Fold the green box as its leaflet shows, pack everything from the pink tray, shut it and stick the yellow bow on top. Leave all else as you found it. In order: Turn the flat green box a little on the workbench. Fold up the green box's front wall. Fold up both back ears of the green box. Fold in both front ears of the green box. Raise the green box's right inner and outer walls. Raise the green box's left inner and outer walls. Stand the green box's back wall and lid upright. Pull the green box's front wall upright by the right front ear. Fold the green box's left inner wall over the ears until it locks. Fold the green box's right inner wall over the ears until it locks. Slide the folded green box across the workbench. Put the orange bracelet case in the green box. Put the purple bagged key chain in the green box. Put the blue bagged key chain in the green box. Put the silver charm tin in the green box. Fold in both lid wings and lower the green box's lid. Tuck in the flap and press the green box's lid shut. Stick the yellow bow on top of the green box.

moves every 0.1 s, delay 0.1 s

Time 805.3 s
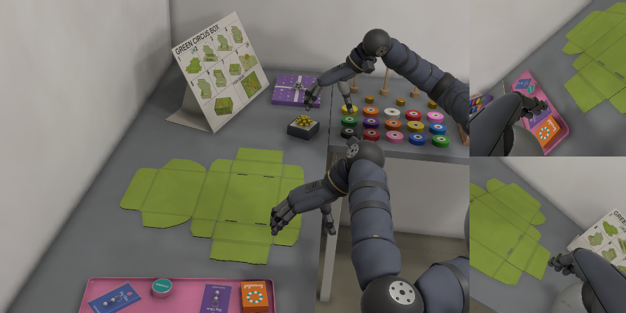C532 R566690614500600500401500517096t515488623i521606624m504606625r487607622l472604602e651686637 L538699494500600500598500483096t515512623i521394624m504394625r487393622l472396602e562670411

hold
R496504491500493500500 L502504498499507497500
R490510478499483500500 L504510494496517493500
R485514468499476500500 L505514491496524492500
R484514464499474500500 L505514491497527492500
R485513463499474501500 L505512492498528493500
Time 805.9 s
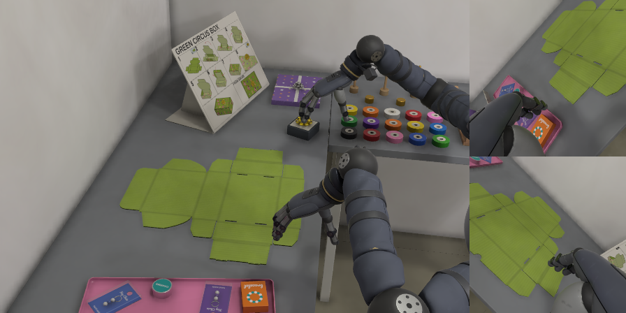C532 R560695602500600499401500486096t515488623i521606624m504606625r487607622l472604602e643692635 L540704491510599493588488454096t515512623i521394624m504394625r487393622l472396602e565674405

R487512464499474502500 L504509492500528494500
R488512463498475503500 L503506492503528496500
R488511462498475504500 L502504491505527498500
R488510461498475505500 L499501491507527501500
R490510460498475505500 L497500492509527504500
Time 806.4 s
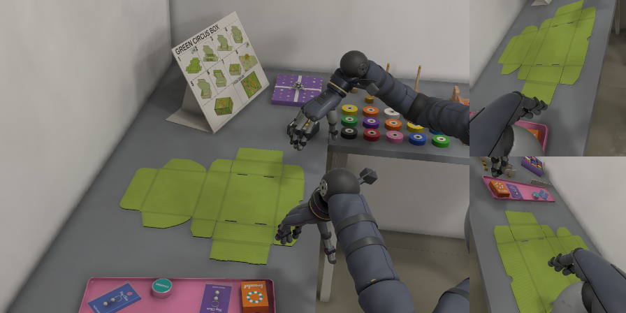C532 R553701582495600496418494443096t515488623i521606624m504606625r487607622l472604602e631701629 L541707487511599493553488416096t515512623i521394624m504394625r487393622l472396602e571680396

R491510460498475506500 L495500492511525506500
R491509459498475507500 L493500491512524509500e516509482
R491509458497476508500 L489500490513522512500
R491509458497476509500 L486501489514520514500
R494507469498482508500 L489501491511514512500
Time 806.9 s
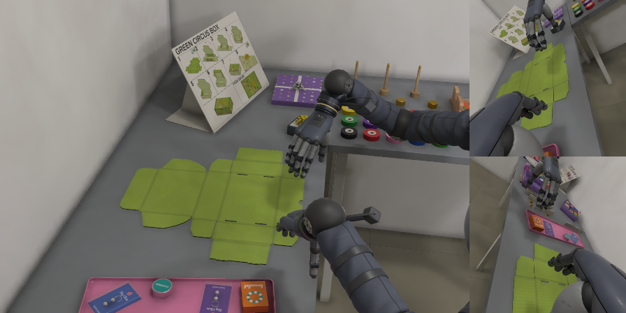C532 R548706559486598487454482413096t515488623i521606624m504606625r487607622l472604602e619709620 L536707483494599514513515402096t515512623i521394624m504394625r487393622l472396602e579686387

R497503486499492504500
R500500498 L499500500
L500500501500500500500
L500500500
hold
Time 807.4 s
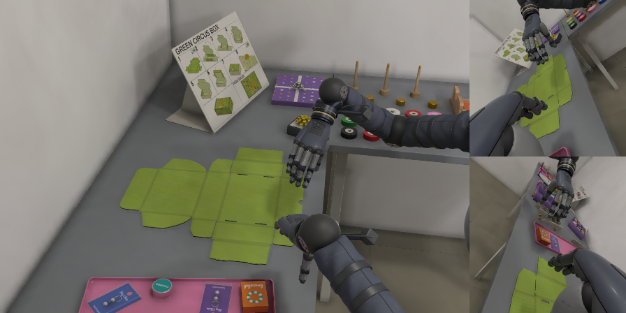C532 R547707556483598485461480410096t515488623i521606624m504606625r487607622l472604602e617711618 L534707482489598519507520402096t515512623i521394624m504394625r487393622l472396602e581687386

B500500495
B500500485
B500500476
L500500502 B500500479
L501500501 B501500487
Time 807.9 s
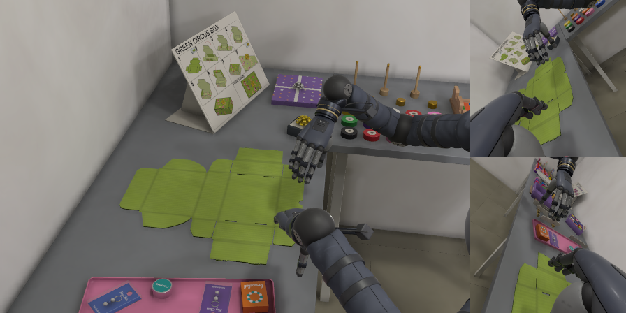C532 R551707562483598486456480413096t515488623i521606624m504606625r487607622l472604602e623711621 L534707489490598520501520402096t515512623i521394624m504394625r487393622l472396602e575687391

B504500484
B508500468
R500501501 L499501502 B512499450
R500501504 B514499439
L500500503 B515499436
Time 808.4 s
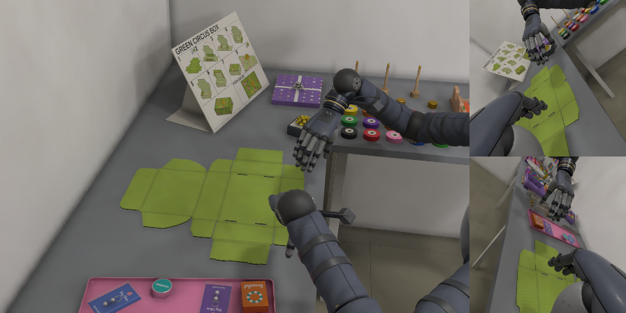C532 R556707578481598489444480419096t515488623i521606624m504606625r487607622l472604602e636711626 L529707508493598521488520403096t515512623i521394624m504394625r487393622l472396602e557687405

B514499441
B511499451
B508500466
B504500485
R500499497 L500499497
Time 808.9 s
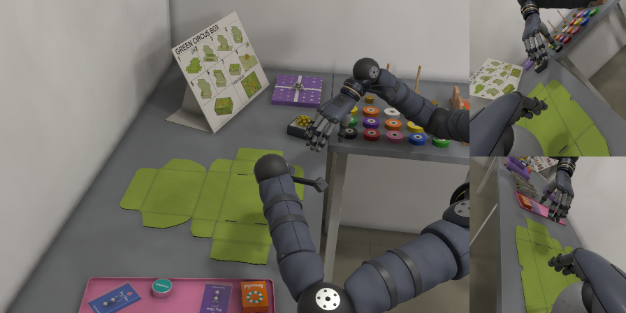C532 R565707596479597492433480429096t515488623i521606624m504606625r487607622l472604602e652711631 L528707531497598521473520406096t515512623i521394624m504394625r487393622l472396602e538687425

hold
hold
hold
hold
hold
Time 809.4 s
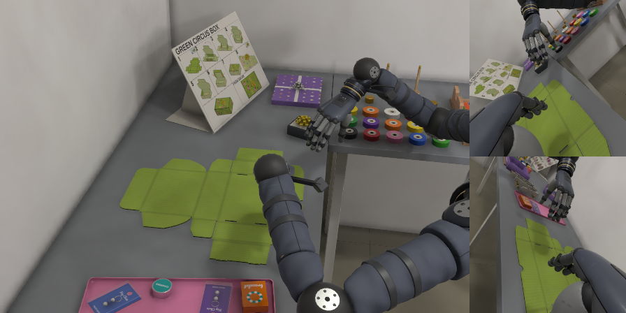C532 R565707595479598492433480429096t515488623i521606624m504606625r487607622l472604602e651711631 L528707530496598522473520406096t515512623i521394624m504394625r487393622l472396602e539687424

R500500500
L500500500
hold
hold
R500495500e500495500 L500495500e500495500
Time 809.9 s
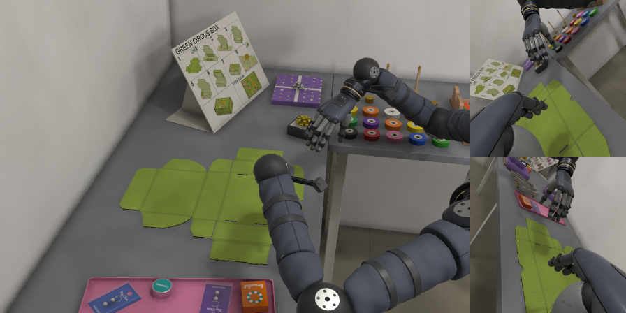C532 R565707595479598492433480429096t515488623i521606624m504606625r487607622l472604602e651711631 L527707530496598522474520406096t515512623i521394624m504394625r487393622l472396602e539687424

R500487500e500487500 L500487500e500487500
R500480500e500480500 L501479500e500480500
R501476499e499478500 L501476500e500478500
R500477499e499478500 L500477500e500478500
R500482500e501481500 L500482500e500481499
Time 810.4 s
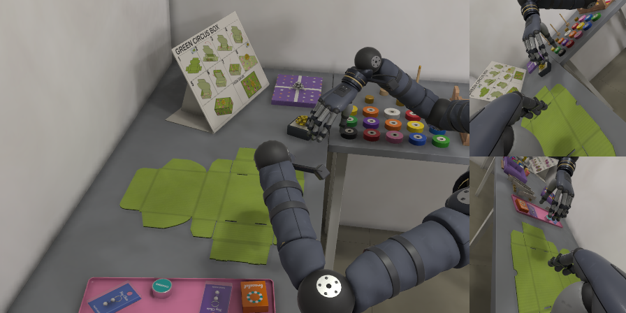C532 R565697595479598492433480429096t515488623i521606624m504606625r487607622l472604602e651701631 L528697530496598522474520406096t515512623i521394624m504394625r487393622l472396602e539677424

R500490500e502489500 L500491500e501488499
hold
R500500500
hold
hold
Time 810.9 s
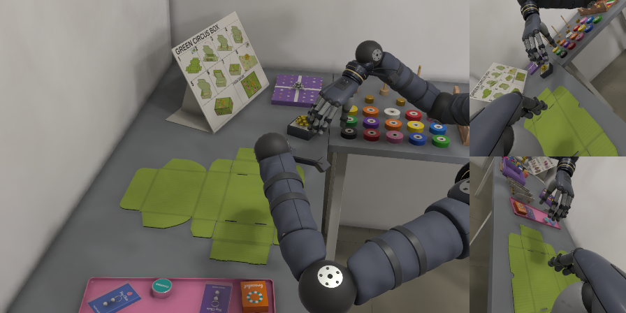C532 R565695595480598492433480429096t515488623i521606624m504606625r487607622l472604602e651698631 L528695530496598522473520406096t515512623i521394624m504394625r487393622l472396602e539674424

hold
Lt500502499i500497499m500499500
Lt500508496i500490495m500494497r500497499l500499499
Lt500516491i500483489m500487492r500490494l499494496
Lt500520486i500480485m500480486r500486491l498487490
Lt498516488i500485487m500485489r500480485l498483486
Lt498510491m500491492l498485485
